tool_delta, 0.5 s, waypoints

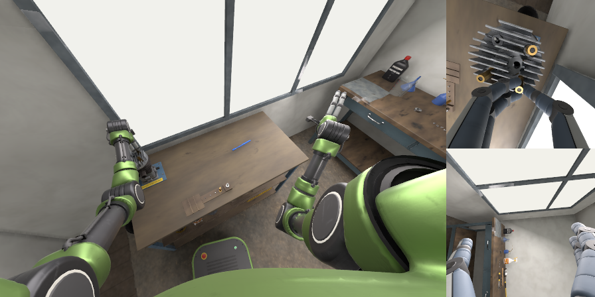R 488 493 559, 46 0 89, 0 -100 0, 126, tips 0 -87 139, 12 86 140, -12 85 140. L -505 755 520, 2 100 -5, -63 5 78, 0, tips 0 11 145, 12 -8 146, -12 -4 145. Base. Camera 1028, 0 82 57, 100 0 0

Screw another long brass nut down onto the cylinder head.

R499500499500500500499t500500500i500501499m500500499 L500499496499500500507t500505500i500496500m500496500 B500500500
